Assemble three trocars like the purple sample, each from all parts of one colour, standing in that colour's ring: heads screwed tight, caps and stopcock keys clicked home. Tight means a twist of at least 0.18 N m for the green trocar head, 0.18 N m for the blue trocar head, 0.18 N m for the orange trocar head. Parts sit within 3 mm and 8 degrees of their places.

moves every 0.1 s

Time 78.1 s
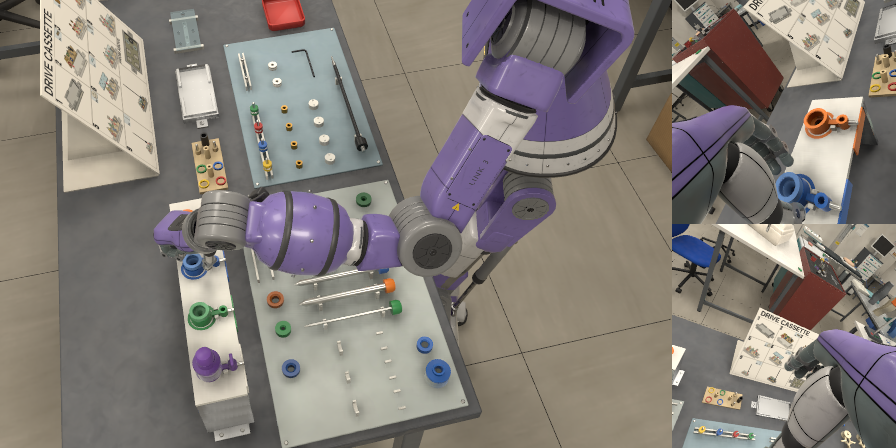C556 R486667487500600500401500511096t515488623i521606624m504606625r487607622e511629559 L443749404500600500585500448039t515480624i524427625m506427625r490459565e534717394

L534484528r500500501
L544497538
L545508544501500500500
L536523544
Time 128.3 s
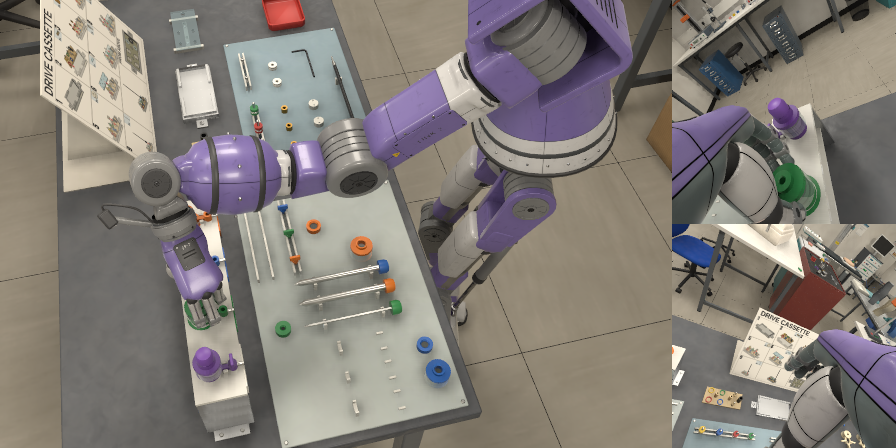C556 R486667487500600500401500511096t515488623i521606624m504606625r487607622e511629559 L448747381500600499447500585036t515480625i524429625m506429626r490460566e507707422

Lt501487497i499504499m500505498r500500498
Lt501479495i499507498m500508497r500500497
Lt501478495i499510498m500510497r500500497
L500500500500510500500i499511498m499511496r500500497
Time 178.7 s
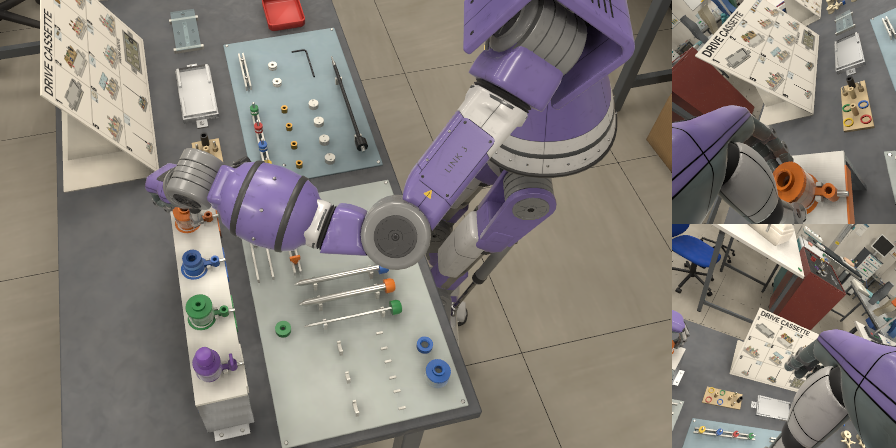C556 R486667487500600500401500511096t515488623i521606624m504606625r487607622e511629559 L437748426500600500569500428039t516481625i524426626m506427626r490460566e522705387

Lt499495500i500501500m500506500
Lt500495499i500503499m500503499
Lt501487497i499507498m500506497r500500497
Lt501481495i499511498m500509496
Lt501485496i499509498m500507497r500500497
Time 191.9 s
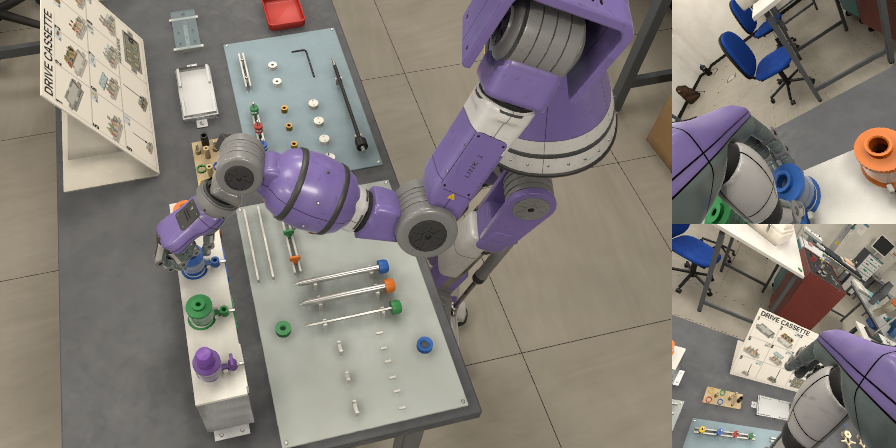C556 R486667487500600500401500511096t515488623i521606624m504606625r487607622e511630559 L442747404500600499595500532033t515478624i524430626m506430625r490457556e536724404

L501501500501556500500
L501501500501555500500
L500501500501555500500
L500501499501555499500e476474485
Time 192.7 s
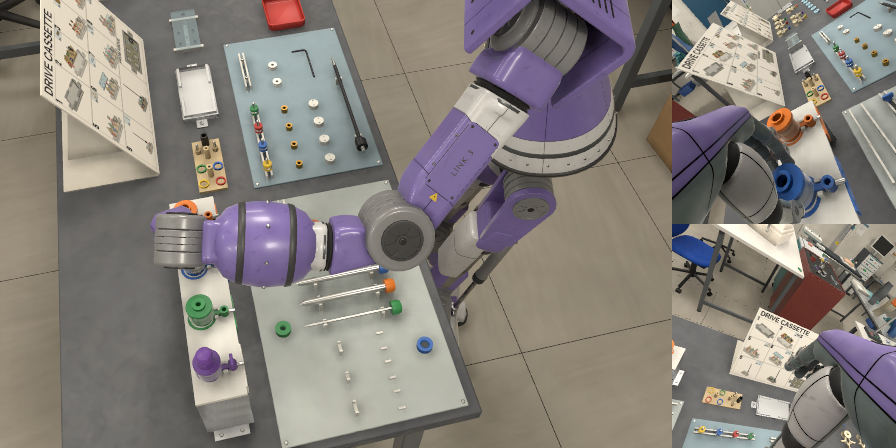C556 R486667487500600500401500511096t515488623i521606624m504606625r487607622e511629559 L443747404500600500534500406033t515478624i524430626m506430625r490457556e519703388

L500501499500548500500
L500501499500535499500
L500500499499518499500
L500500499499506500500
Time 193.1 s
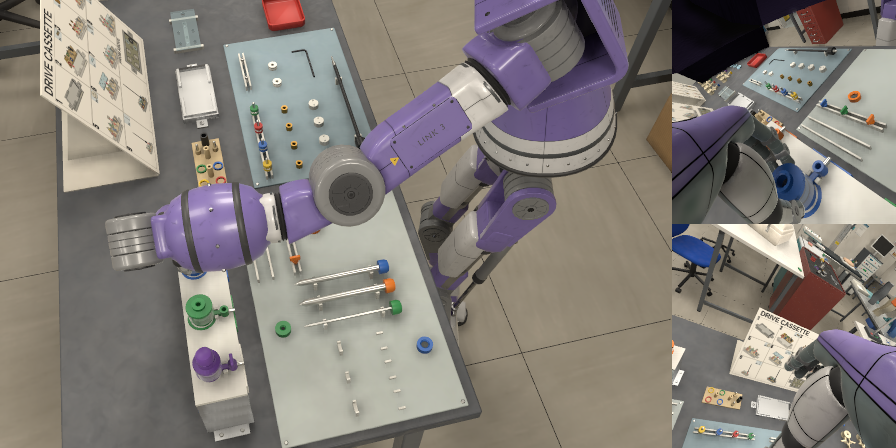C556 R486667487500600500401500511096t515488623i521606624m504606625r487607622e511629559 L443747404500600500485500401033t515478624i524430626m506430625r490457556e504690396

hold
hold
Lt500489498i499507499m501505499
Lt501500500i500501500m500501500
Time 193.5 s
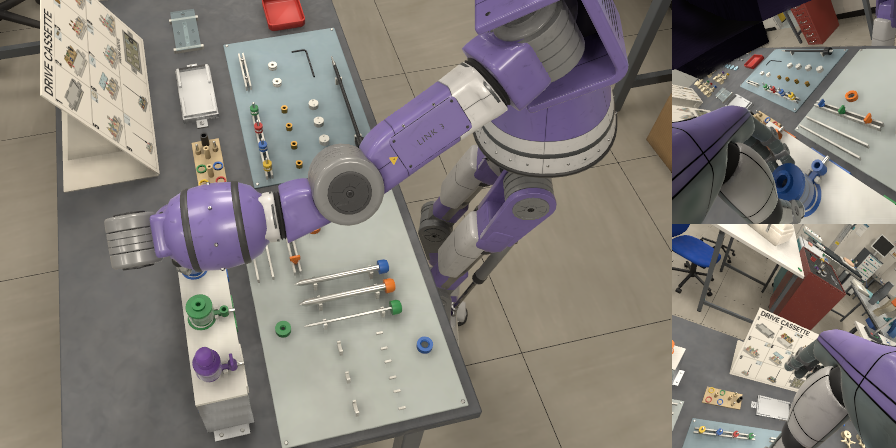C556 R486667487500600500401500511096t515488623i521606624m504606625r487607622e511629559 L443747404500600500484500401033t515478624i524430626m506430625r490457556e504690396

Lt500501500i500499500m500499500
Lt500501500i500498500m500498500
Lt500501500i500498500m500498500
Lt500502500i500498500m500497500
Lt500506500i500493500m500493500r500501504
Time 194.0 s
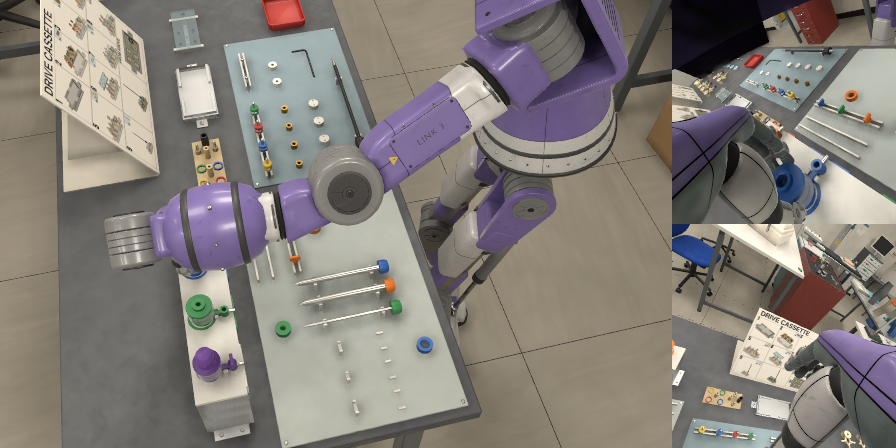C556 R486667487500600500401500511096t515488623i521606624m504606625r487607622e511629559 L443747404500600500484500401039t515481624i524427626m506427625r490457556e504690396

Lt500505500r500501505
Li499496499r500501505
Lr500501505
L500501500500491500500r500501505
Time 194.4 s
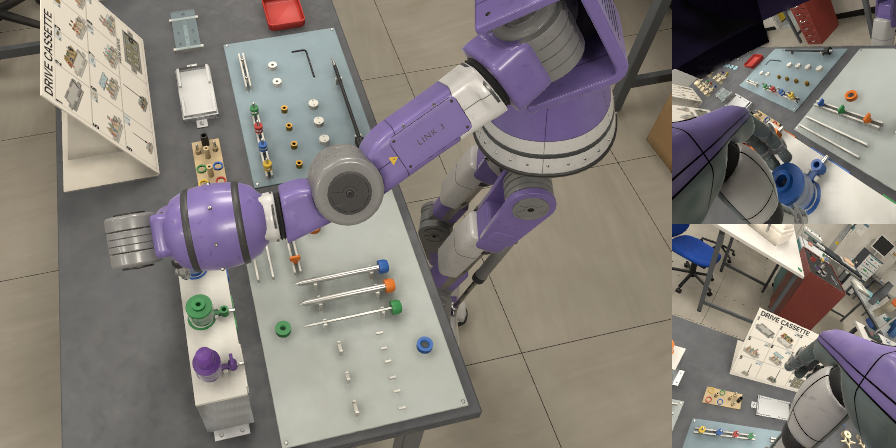C556 R486667487500600500401500511096t515488623i521606624m504606625r487607622e511629559 L443747404500600500484500401049t515485624i524421625m506421625r490458561e504690396

L500501500500474500500r500501504
L501501499500461500500
L501500499501452500500
L500499500501448500500
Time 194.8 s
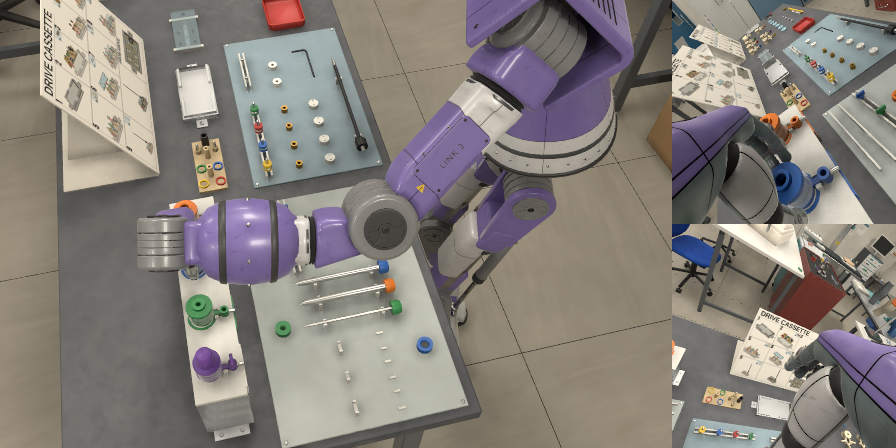C556 R486667487500600500401500511096t515488623i521606624m504606625r487607622e511630559 L443748403500600499532499405050t515486624i523421625m506421625r490460566e519702388

L500500501501446501500e545530490
L500500501500445501500
L500500501500445501500
L500500500500446501500e522525515
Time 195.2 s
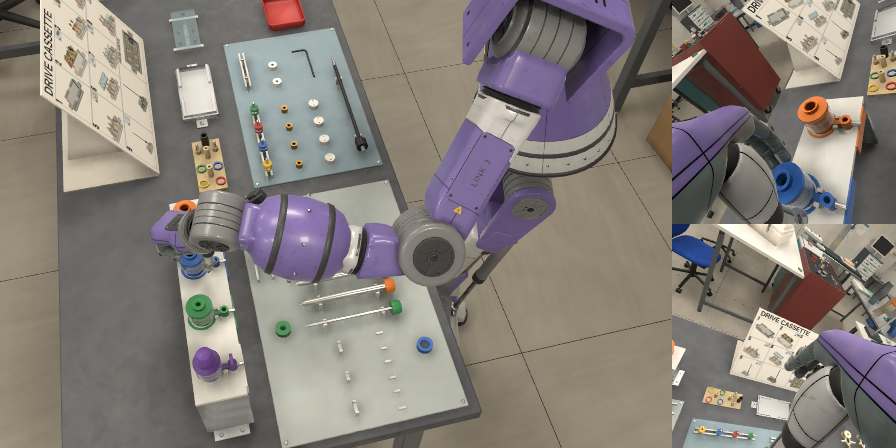C556 R486667487500600500401500511096t515488623i521606624m504606625r487607622e511629559 L443747403501600499584499445050t515486624i523421625m506421625r490460566e535713386

L500500501500446501500
L500501500500446500500
L499500500500444500500
L499501500500444500500
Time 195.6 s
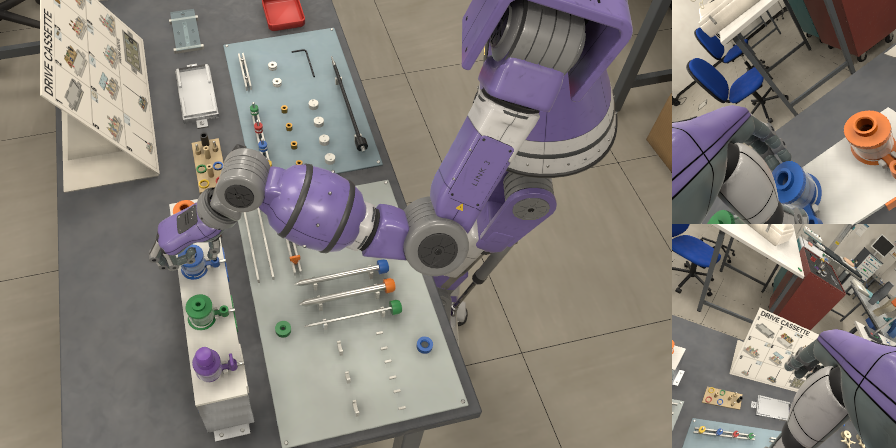C556 R486667487500600500401500511096t515488623i521606624m504606625r487607622e511629559 L443747403500600501596500529050t515486624i523421625m506421625r490460566e537722399

L499500501499445500500
L500500501499444499500
L500500501499445499500
L500501501499445499500
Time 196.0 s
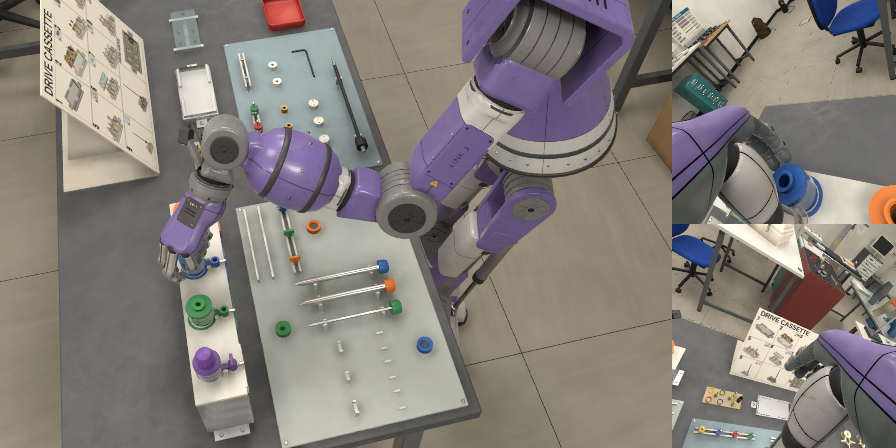C556 R486667487500600500401500511096t515488623i521606624m504606625r487607622e511629559 L443747403499600501548500588050t515486624i523421625m506421625r490460566e527723417

L500501502499445499500
L499500502499450499500
L500499503499467498500
L500499502499486498500
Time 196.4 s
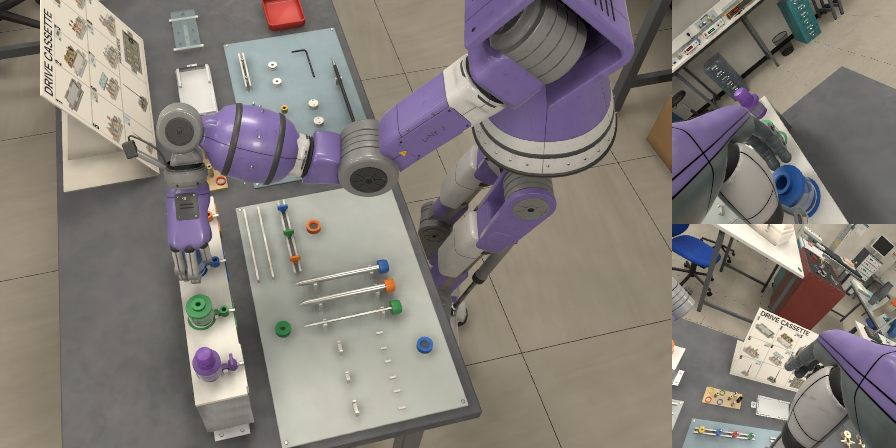C556 R486667487500600500401500511096t515488623i521606624m504606625r487607622e511629559 L442747403499600500484500599050t515486624i523421625m506421625r490460566e513714429

hold
L500500500500500500500
Lt500497500i500502500m500503500
Lt500495500i500504500m500505500
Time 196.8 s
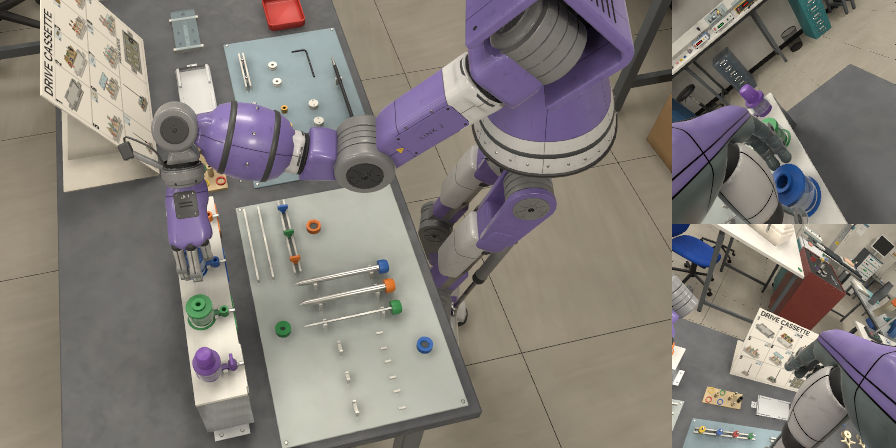C556 R486667487500600500401500511096t515488623i521606624m504606625r487607622e511630559 L443747403500600499482501598049t515485624i523421625m506421625r490460566e512714429

Li500504500m500505500
Lt500496500i500504500m500505500
Lt500496500i500504500m501505500
Li500504500m501505500
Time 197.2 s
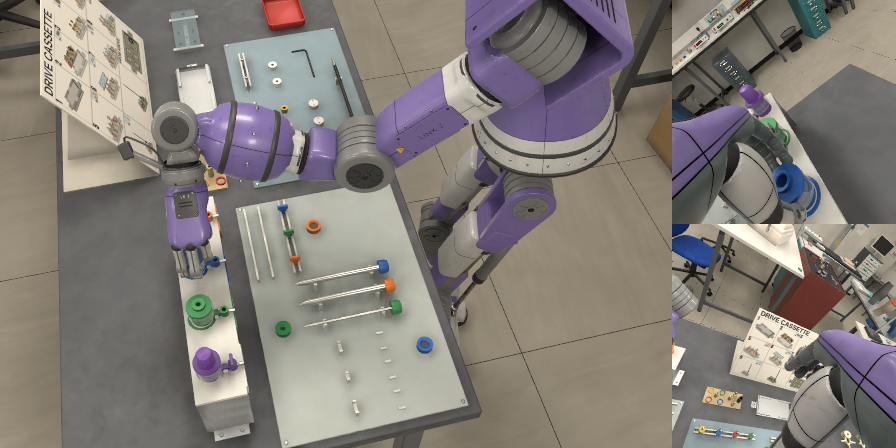C556 R486667487500600500401500511096t515488623i521606624m504606625r487607622e511630559 L443747403500600499482501598038t516480624i523427625m506428626r490460566e512714429

Lt499502500i500504500m500502500
Li500504500m500500499
Li500504500
Li500501500
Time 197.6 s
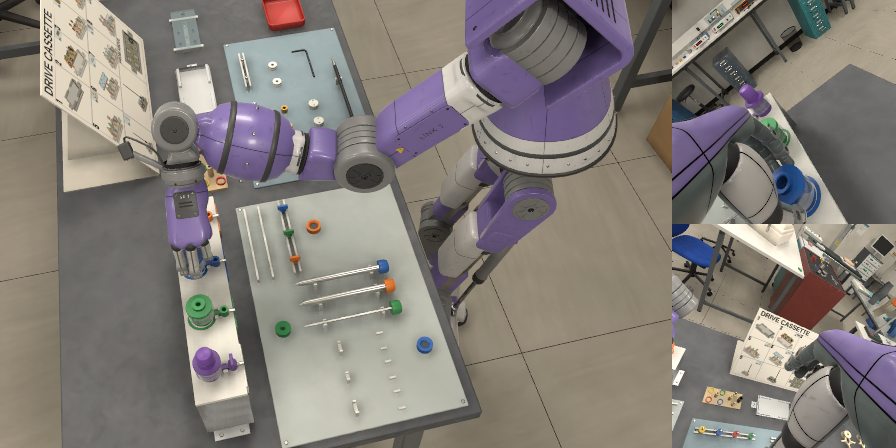C556 R486667487500600500401500511096t515488623i521606624m504606625r487607622e511630559 L443747403500600499482501598038t515483624i523431625m506429625r490460566e512714429

Lt501493499i500501499m500504499r500500499
Lt501488498i500503499m500506499r500500497
L500500500500504500500
L500500500500521500500t500489498i499505499m499505499r500500497e516513487
L500500500501540500500t500487498i499506499m499507498r500500497
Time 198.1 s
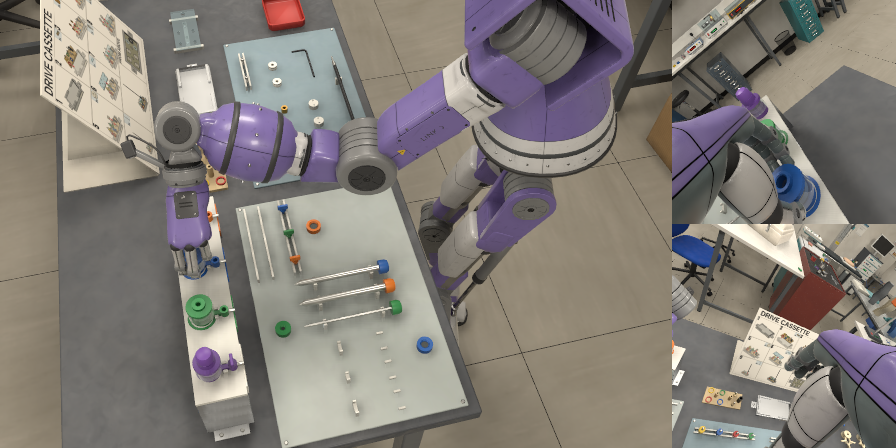C556 R486667487500600500401500511096t515488623i521606624m504606625r487607622e511630559 L443747403500600500486500599035t515480624i524431625m507430625r490460563e515715428

L500500500501552500500t500485498i499507499m500508498
L500500500500554500500t501483496i499508498m500508497r500499497
L500500500500554500500t501481496i499509498m500509497
L500500500500555500500t500480495m500510497r500499497e530505456
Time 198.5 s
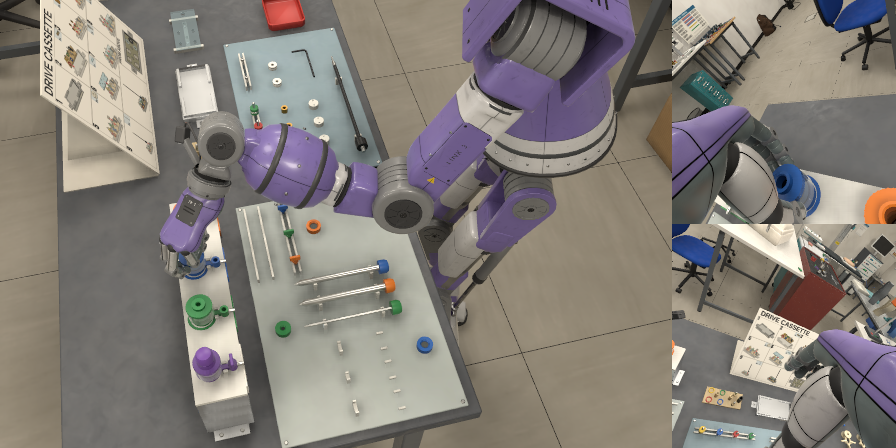C556 R486667487500600500401500511096t515488623i521606624m504606625r487607622e511630559 L442747404501600500561500579034t516479624i523431625m506431625r490459559e529724415

L500500500501555500500i499509498
L500500500501554500500r500499498
L500500500501554500500
L500500500501554500500
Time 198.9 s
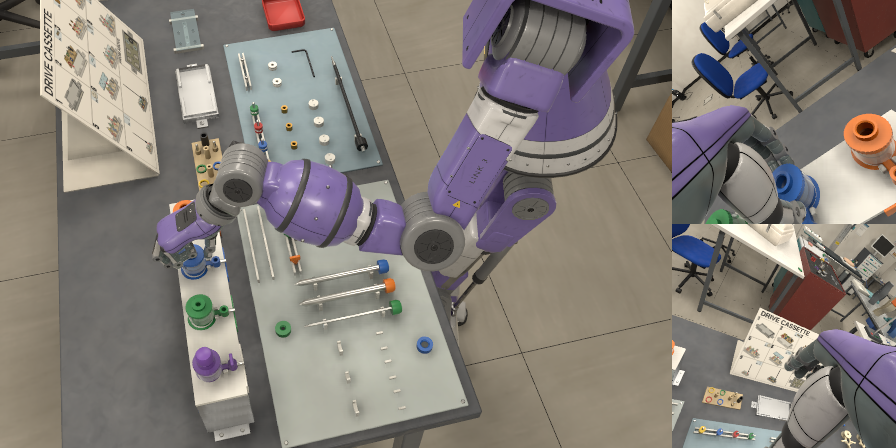C556 R486667487500600500401500511096t515488623i521606624m504606625r487607622e511629559 L442748404501600499599499514033t516479624i523431625m507431625r490458557e537721397

L500500500501554500500
L500500500501553500500
L500500499501554500500
L500500499502554500500e469477496
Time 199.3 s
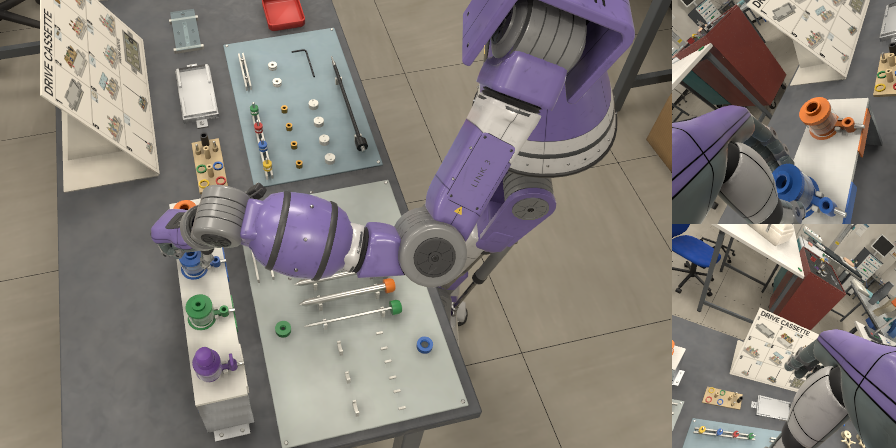C556 R486667487500600500401500511096t515488623i521606624m504606625r487607622e511629559 L442748404500600498581499442033t515479624i523431625m507431625r490458557e533711385

L500500499502555500500
L500500500501555499500
L500500500500553500500
L500500500500548500500
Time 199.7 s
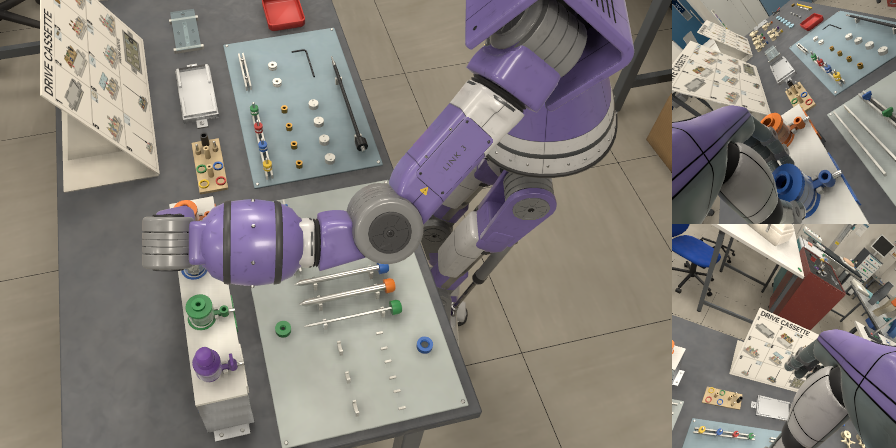C556 R486667487500600500401500511096t515488623i521606624m504606625r487607622e511629559 L443748404500600500519500402033t515479624i523431625m507431625r490458557e516700389

L500500500500534499500
L500499500500516499500
hold
hold
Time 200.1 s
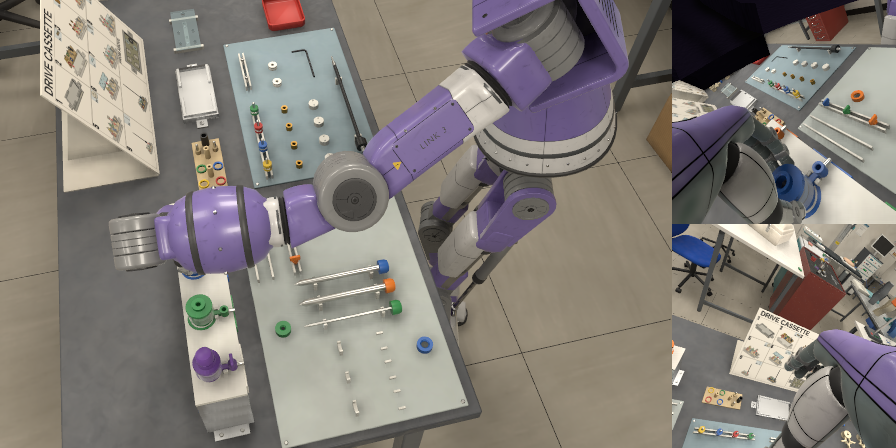C556 R486667487500600500401500511096t515488623i521606624m504606625r487607622e511630559 L443748404500600500489500401033t515479624i523431625m507431625r490458557e506692395

Lt499488498i500506499m500506498
L500500500t500498500i500501500m500501500
Lt500501500i500499500m500499500
Lt500501500i499498500m500499500
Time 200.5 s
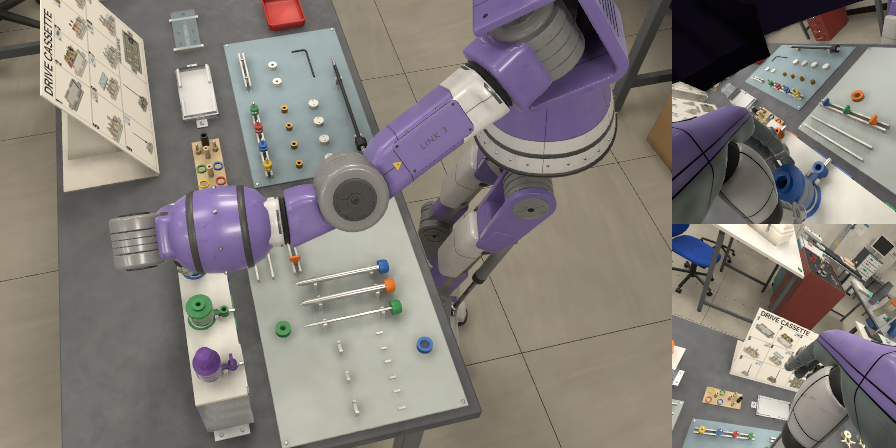C556 R486667487500600500401500511096t515488623i521606624m504606625r487607622e511630559 L443748404500600500489500401037t515481624i524430625m507429625r490458557e506692395

Lt500501500i500498500m500498500
Lt500502500i500498500m500498500
Lt500506500i500493500m500492500r500501503
Lt500504500m500493500r500501505
Lt500502500i500495500r500502506
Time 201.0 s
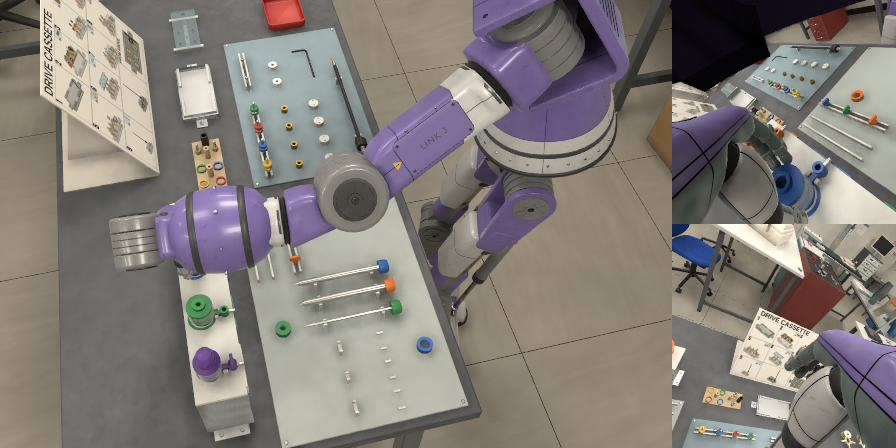C556 R486667487500600500401500511096t515488623i521606624m504606625r487607622e511630559 L443748404500600500489500401049t515486624i523422625m507421625r490459560e506692395

Lr500501505
L500500500500493500500r500501504
L500500500500476500500
L500501499500459500500r500500502
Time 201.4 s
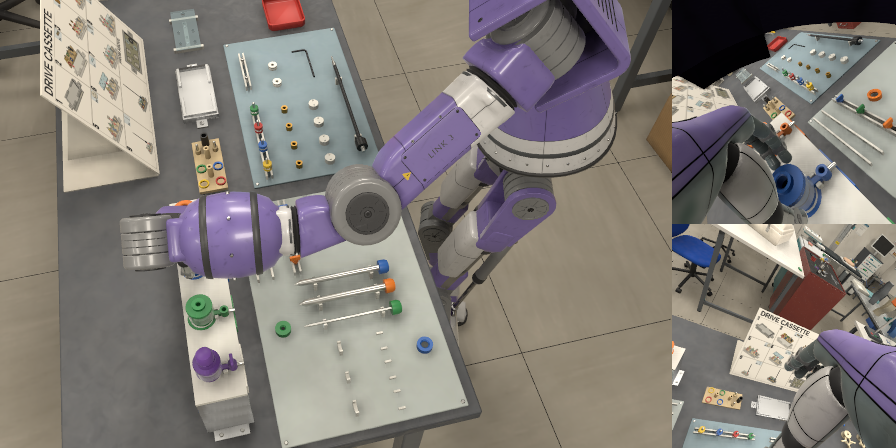C556 R486667487500600500401500511096t515488623i521606624m504606625r487607622e511630559 L443748404500600499510499401050t515486624i523421625m507421625r490460565e511696392

L501500499500450500500
L501500499500446500500
L500500500500445501500
L500500500500445501500e539525498
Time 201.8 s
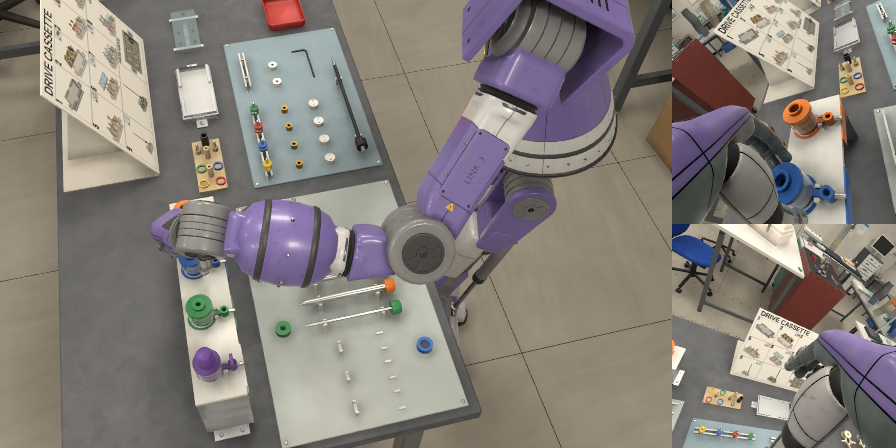C556 R486667487500600500401500511096t515488623i521606624m504606625r487607622e511630559 L443748404501600499576499435050t515486624i523421625m507421625r490460566e529708384

L500500500501446501500
L500500500501446501500
L500501500500446501500e509524527
L500500500499446500500
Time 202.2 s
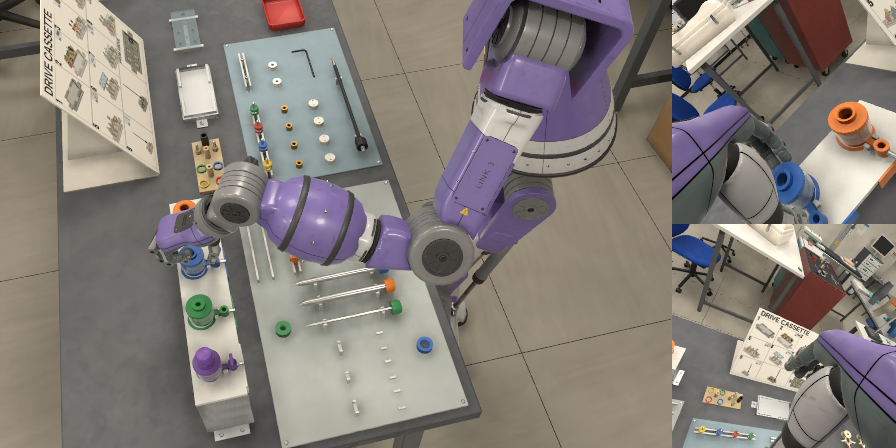C556 R486667487500600500401500511096t515488623i521606624m504606625r487607622e511629559 L443748404500600500600500505050t515486624i523421625m507421625r490460566e538717390

L499501500499444500500
L499500500499446500500
L500501501499446499500
L500500501499445499500
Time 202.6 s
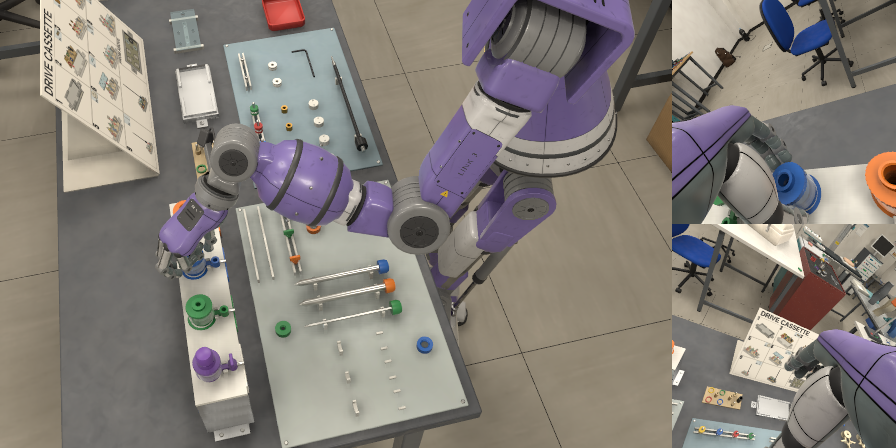C556 R486667487500600500401500511096t515488623i521606624m504606625r487607622e511629559 L443748403500600501568500573050t515486624i523421625m507421625r490460566e533723407

L500500501499444499500
L500500501499445499500
L500501501499445499500
L500500502499451499500e462472527
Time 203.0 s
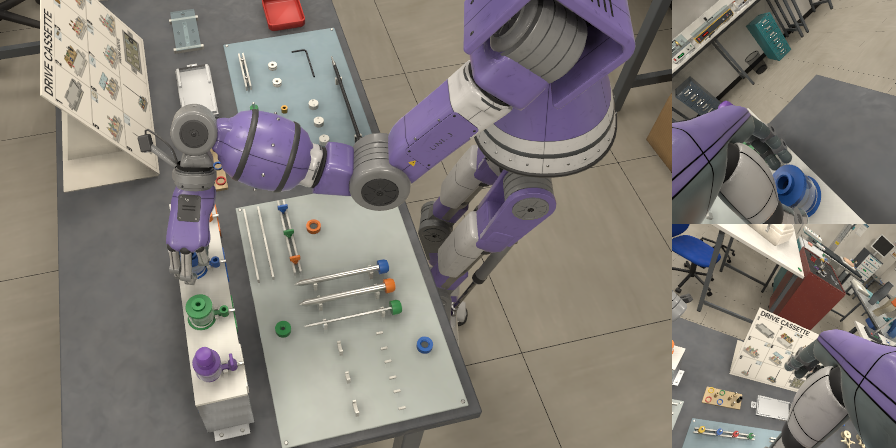C556 R486667487500600500401500511096t515488623i521606624m504606625r487607622e511629559 L443748403499600500498500600050t515486624i523421625m507421625r490460566e518718424

L500500502499469499500
L500499501
L501500501500498499500
hold
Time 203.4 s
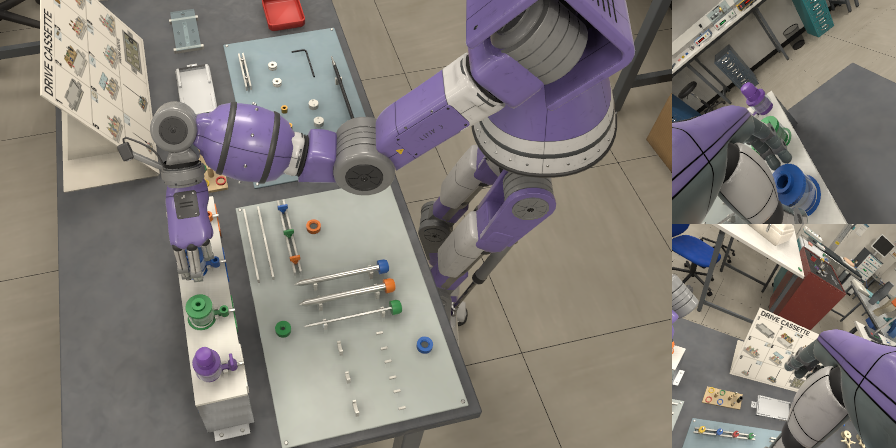C556 R486667487500600500401500511096t515488623i521606624m504606625r487607622e511629559 L443747404500600500480500598050t515486624i523421625m507421625r490460566e512713428

Lt500496500i500503500m500504500
Lt500495500i500505500m500505500
Lt500495500i500505500m500505500
Lt500496500i500505500m500505500
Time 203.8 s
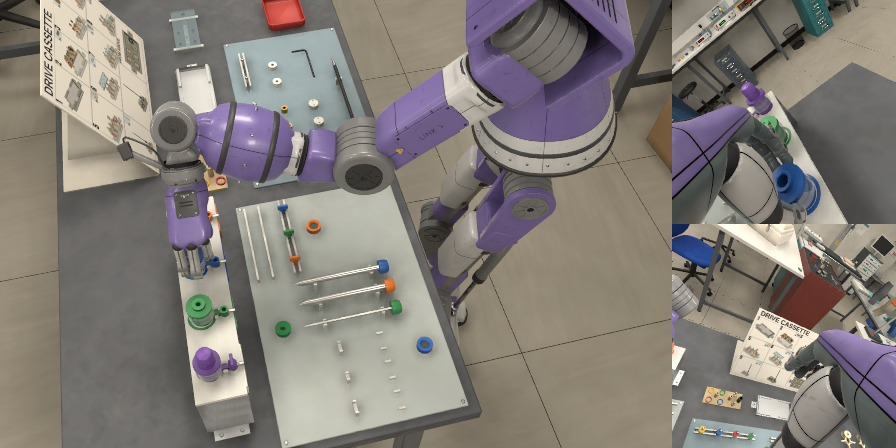C556 R486667487500600500401500511096t515488623i521606624m504606625r487607622e511629559 L443747404500600500480500598041t515481624i523426625m507425625r490460566e512713428

Lt500496500i500505500m500505500
Lt500496500i500505500m500505500
Lt500501500i501500500m500505500
Lt500494499i500503499m499503499r500500499
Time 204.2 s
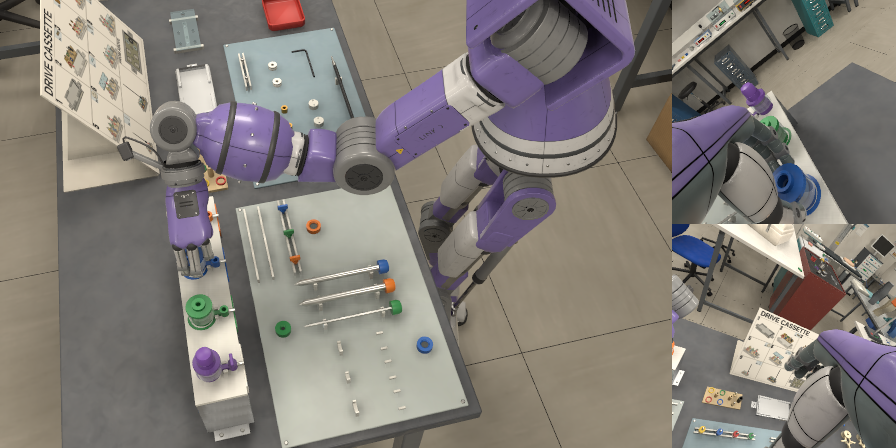C556 R486667487500600500401500511096t515488623i521606624m504606625r487607622e511629559 L443747404500600500480500598036t515480625i524429626m507430626r490460566e512713428

Lt501485497i499507499m499505498r500500497
Lt502477494i498510497m499509496
L500500500500505500500t502478494i499510497r500500497
L499500499500523500500t502478494i499512497m500511496r500500497
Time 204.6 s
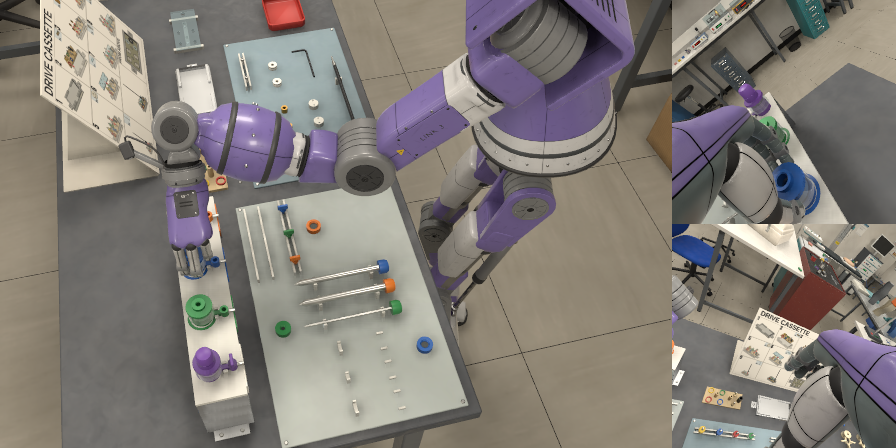C556 R486667487500600500401500511096t515488623i521606624m504606625r487607622e511629559 L443748404500600500486500599033t515478624i524429625m506431625r490460562e513713428

L499500499500542500500
L500500499500553500500m500510497r500500497
L500501499500555500500e537519460
L500500500500555500500r500499497
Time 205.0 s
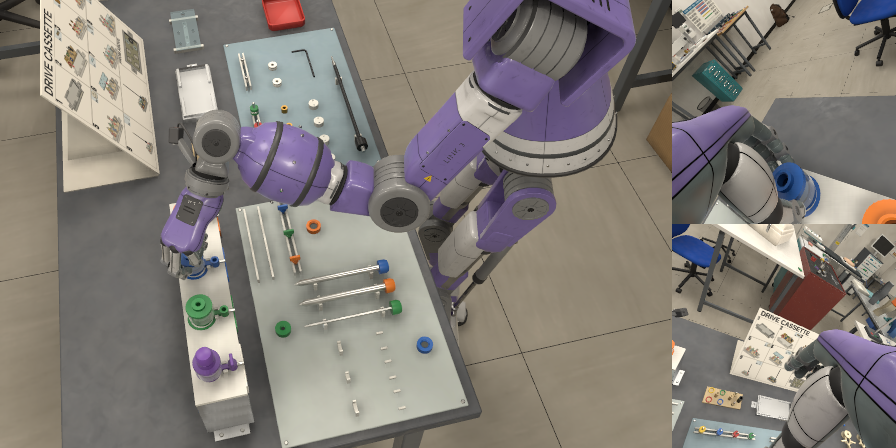C556 R486667487500600500401500511096t515488623i521606624m504606625r487607622e511629559 L442748404500600499555500584033t516478624i524430625m506431625r490460559e526722417

L500500500500556500500
L499500500501555500500
L500500500501555500500t501478495r500499498
L500500501501554500500
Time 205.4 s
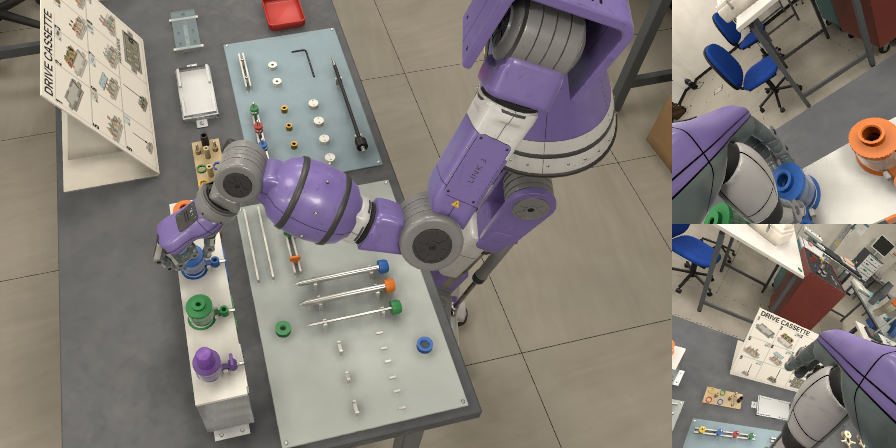C556 R486667487500600500401500511096t515488623i521606624m504606625r487607622e511629559 L442748404501600499598500522033t516478624i524430625m506431625r490458556e536722399

L500500501501555500500
L500500500502556500500
L500501500502555500500
L500501500501554500500
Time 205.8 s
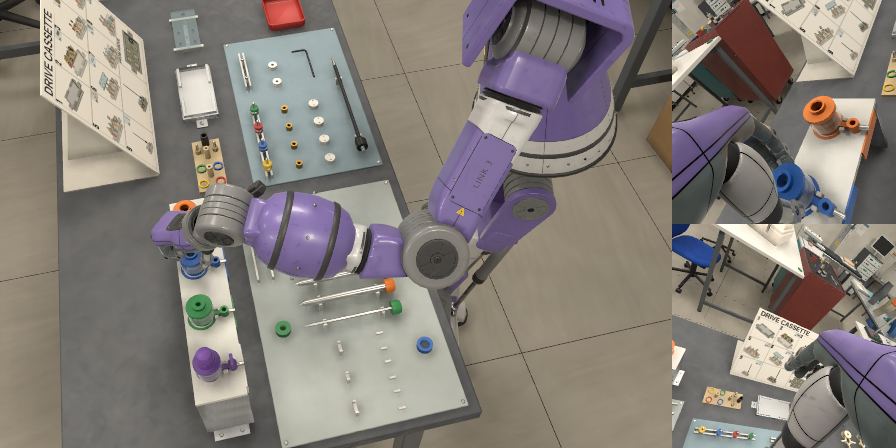C556 R486667487500600500401500511096t515488623i521606624m504606625r487607622e511629559 L442748404500600499585499447033t515478624i524430625m506431625r490458556e535712385

L500500500501554500500e467477500
L500500500501554499500
L500500501501553500500
L500500501500551500500
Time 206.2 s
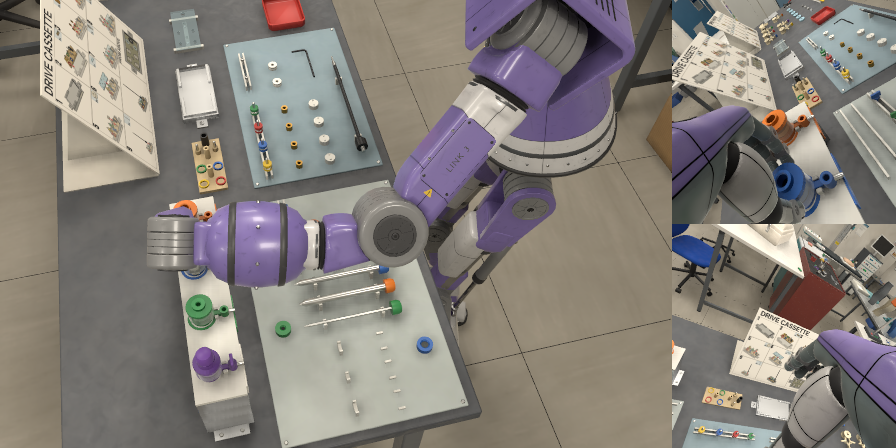C556 R486667487500600500401500511096t515488623i521606624m504606625r487607622e511629559 L443748404500600500534500406033t515478624i524430625m506431625r490458556e520702387

L500501501500549500500
L500500500500534500500
L500500500500514500500
L500500500499503500500
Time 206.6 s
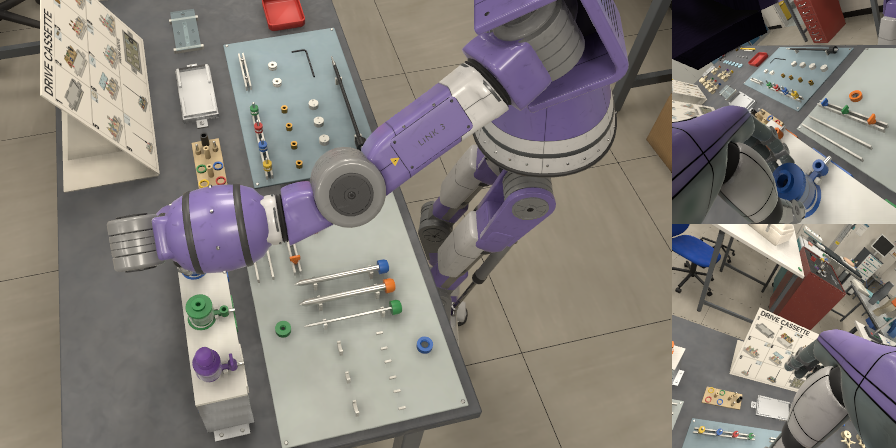C556 R486667487500600500401500511096t515488623i521606624m504606625r487607622e511629559 L443748404500600501487501401033t515478625i524430625m506431625r490458556e505690395

hold
Lt501481495i499510498m500508497r500499500
Lt500492498i499504499m500503499
Lt500501500i500499500m500499500r500501500
Lt500501500m500499500r500501500
Lt500501500i500498500m500498500
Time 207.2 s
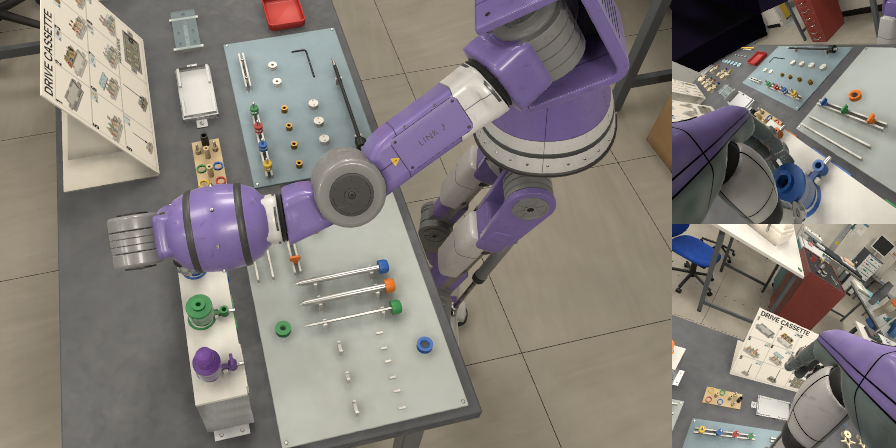C556 R486667487500600500401500511096t515488623i521606624m504606625r487607622e511629559 L443748404500600500487500401036t515480624i524429625m506430625r490458556e505690396

Lt500502500i500498500m500498500
Lt500504500i500496500m500495500
Lt500505500i500494500m500493500r500501505
Lr500501506
Lt500501500r500500507
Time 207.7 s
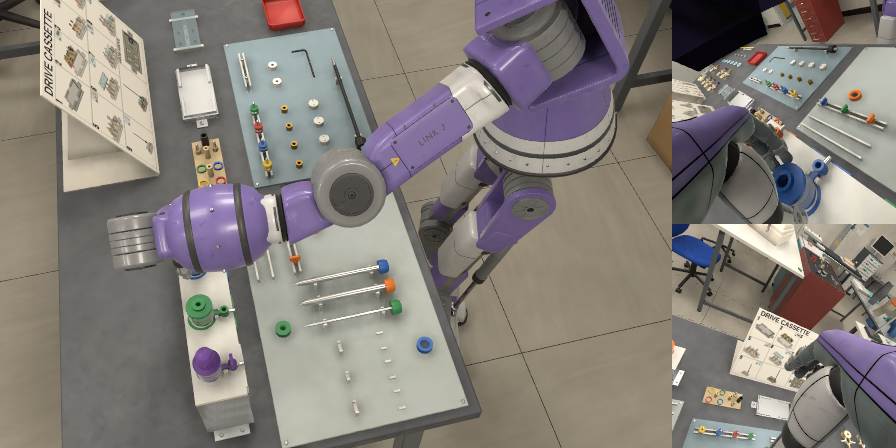C556 R486667487500600500401500511096t515488623i521606624m504606625r487607622e511629559 L443748404500600500487500401048t515485624i524422625m506422625r490459560e505690396

L500500500500499500500r500501505
L500500500500485500500r500501504
L500500499500468500500
L501501499500456500500
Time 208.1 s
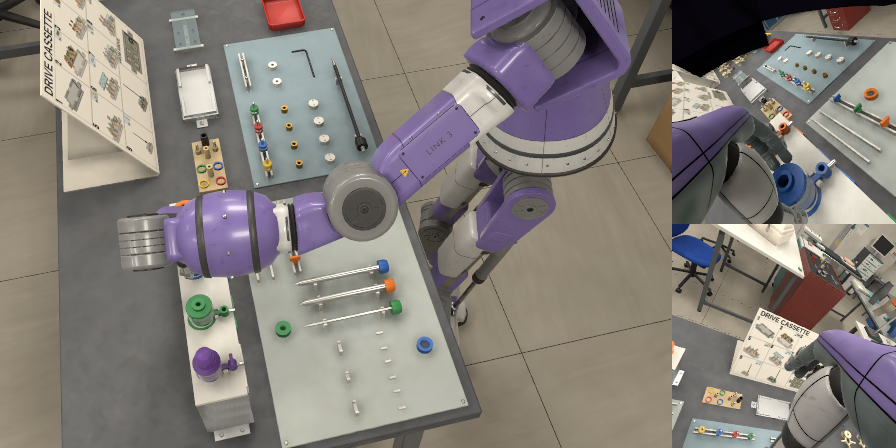C556 R486667487500600500401500511096t515488623i521606624m504606625r487607622e511629559 L442748404500600499508499400049t515485624i524421625m506421625r490460566e512696391

L501500499500449500500
L501500500501446501500
L500499500501446501500
L500500500500446501500e535523497
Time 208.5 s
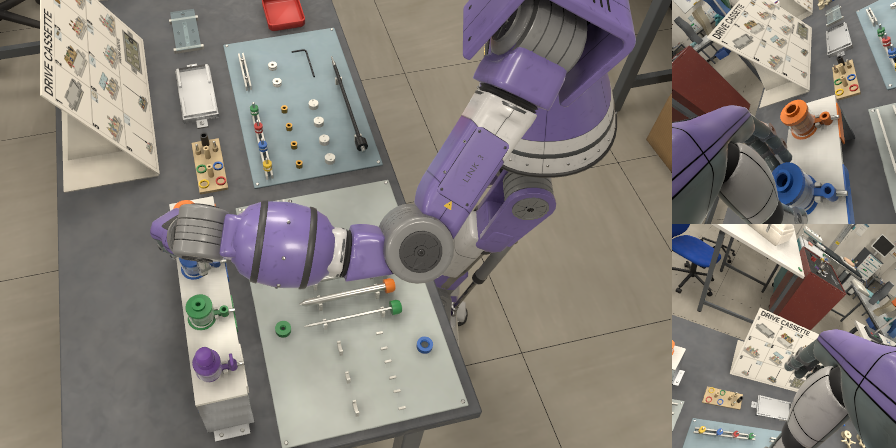C556 R486667487500600500401500511096t515488623i521606624m504606625r487607622e511629559 L443748404501600499573499431049t515485624i524421625m506421625r490460566e530707383

L500500501500447501500
L500501501500447501500
L499499500500447501500e507523527
L500500500500446500500
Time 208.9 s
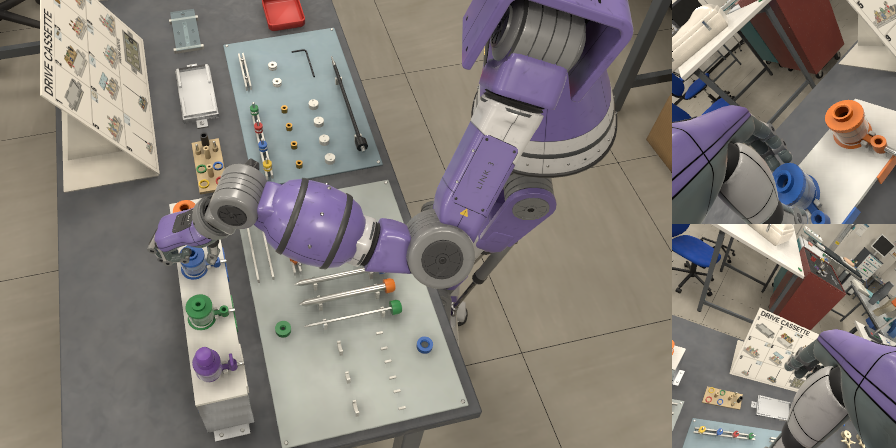C556 R486667487500600500401500511096t515488623i521606624m504606625r487607622e511629559 L443748404500600500600500499049t515485624i524421625m506421625r490460566e538717389

L500500500500446500500
L500501501499446500500
L500501501499446500500
L499501501499446499500
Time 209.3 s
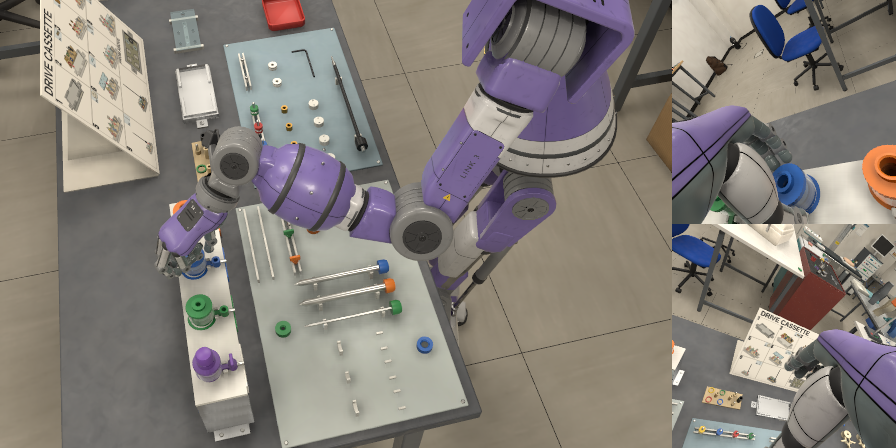C556 R486667487500600500401500511096t515488623i521606624m504606625r487607622e511629559 L443748404499600501574500567049t515485624i524421625m506421625r490460566e532723406

L499500501499446499500
L500500501499447499500
L500500501499446499500
L500500502499457499500
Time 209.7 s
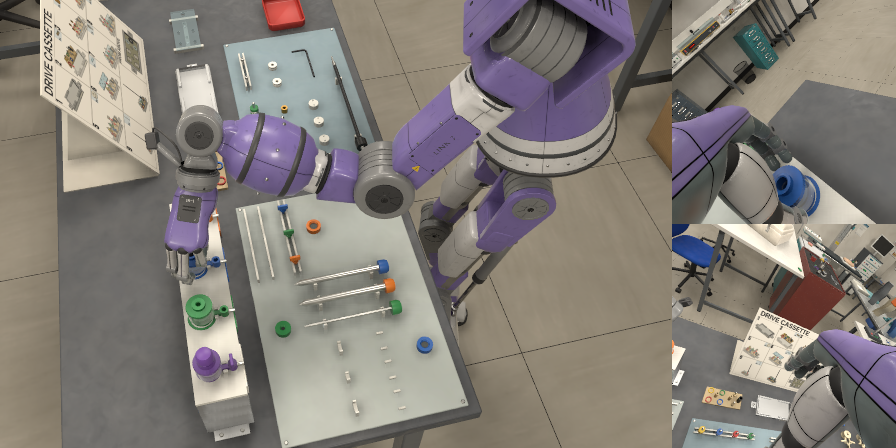C556 R486667487500600500401500511096t515488623i521606624m504606625r487607622e511629559 L442748403499600500507500600049t515485624i524421625m506421625r490460566e518718423

L500500502499477499500
hold
L501500501
hold
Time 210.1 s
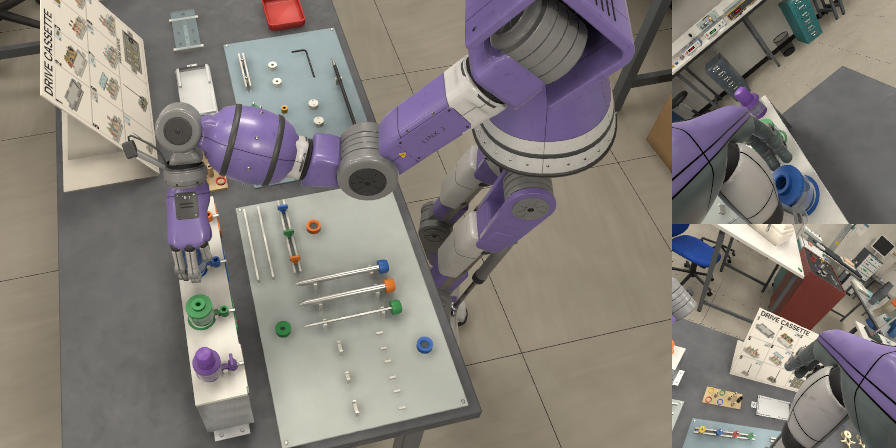C556 R486667487500600500401500511096t515488623i521606624m504606625r487607622e511629559 L443748403499600499487501599049t515485624i524421625m506421625r490460566e514714426

Lt500495500i500505500m500505500
hold
Lt500495500i500505500m500505500
Lt500495500i500505500m500505500
